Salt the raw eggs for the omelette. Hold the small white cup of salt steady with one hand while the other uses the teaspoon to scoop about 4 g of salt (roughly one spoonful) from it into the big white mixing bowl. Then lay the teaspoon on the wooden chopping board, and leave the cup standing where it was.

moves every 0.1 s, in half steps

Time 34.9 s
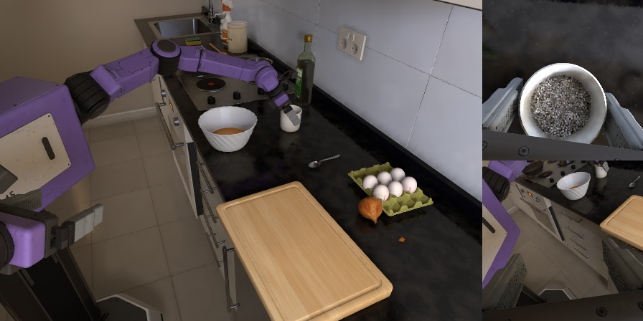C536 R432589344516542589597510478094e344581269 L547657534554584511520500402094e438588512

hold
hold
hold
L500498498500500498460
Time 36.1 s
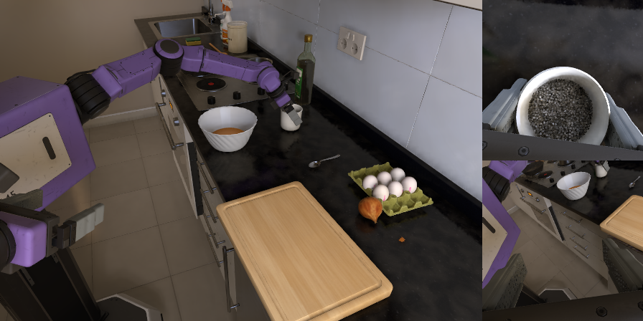C536 R432589344516542589597510478094e344581269 L549656534554583511520500402085e440588510

L499454498
L496456499
L498470500
hold
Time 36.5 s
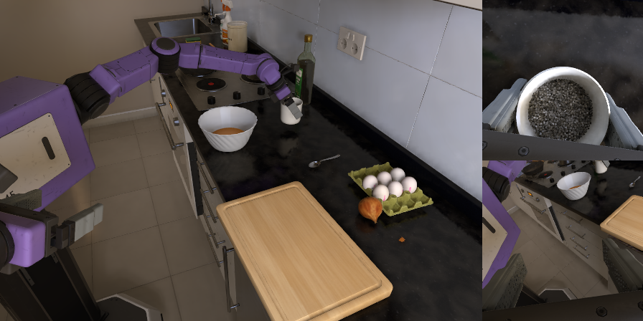C536 R432588344516542589597510478094e344581269 L548650534554583511520500402085e438587511

hold
L498496500
hold
hold
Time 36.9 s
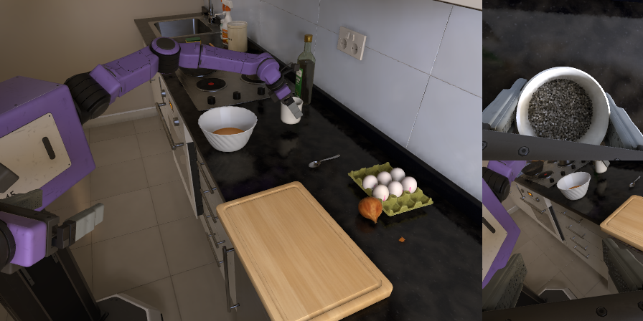C536 R432588344516542589597510478094e344581269 L548650534554583511520500402085e438587512

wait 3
L499496498
L499494498
hold
hold
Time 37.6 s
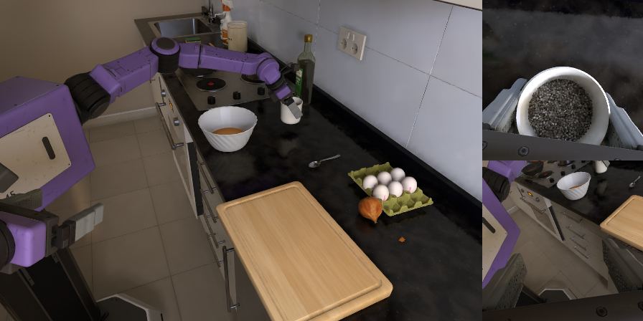C536 R432588344516542589597510478094e344581269 L548650534554583511520500402085e438587512

hold
L495496476
L489494450
L481494415e469530526
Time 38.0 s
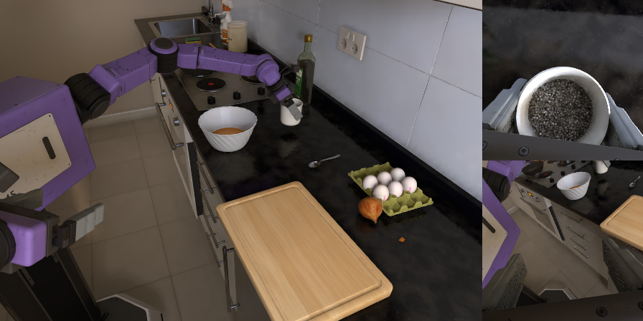C536 R432588344516542589597510478094e344581269 L548649529554583512520500402085e436587513

L475492394500502500500e465546525
L474490381
L475488377
L475490379498502500500
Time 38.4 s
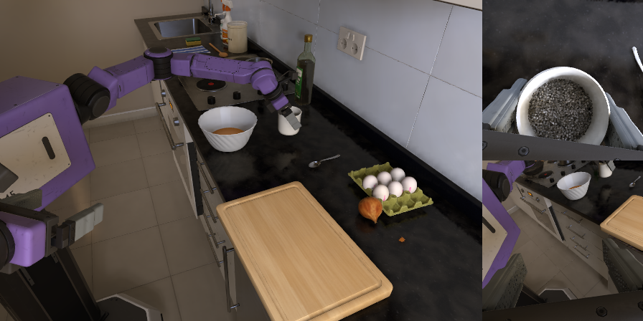C536 R432588344516542589597510478094e344581269 L543648506554583511520501402085e431595517

L473492379
L473490379
L473490377500502500500e516466491
L473492377e524458485
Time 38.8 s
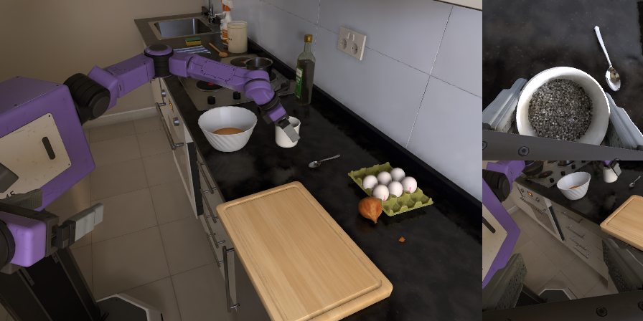C536 R432589344516542589597510478094e344581269 L539647488555583511519500402085e432592516

L473492377
L473492379500504502500
L473492379
L473492379
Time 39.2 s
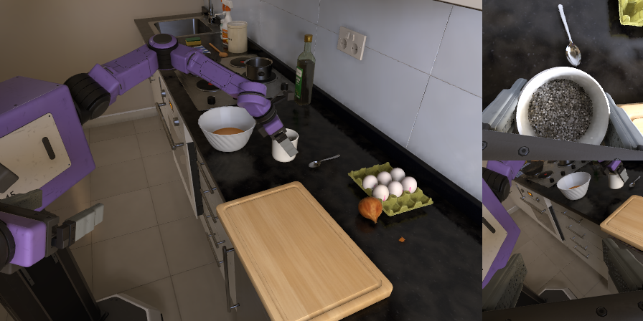C536 R432589344516542589597510478094e344581269 L535646467554583510518500402085e438584511

L473490379
L473490379500502500500
L473492379
L475492379
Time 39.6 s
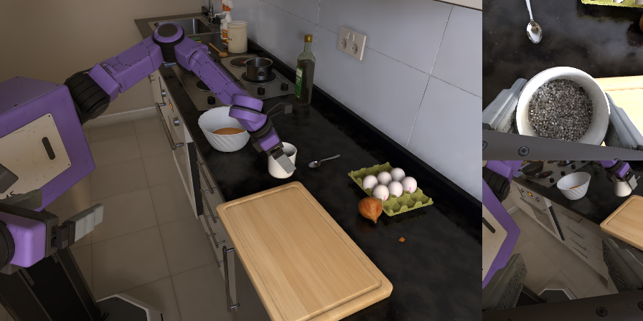C536 R432589344516542589597510478094e344581269 L530645442554583510517501401085e448572498

L474490381498502500500
L474490381
L472492381498504500500
L475496385
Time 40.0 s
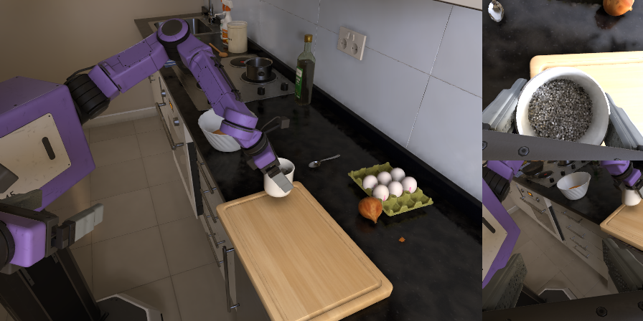C536 R432588344516542589597510478094e344581269 L525644422555583509516500401085e455567484

L477504396
L484520427
L489534458
L497538487
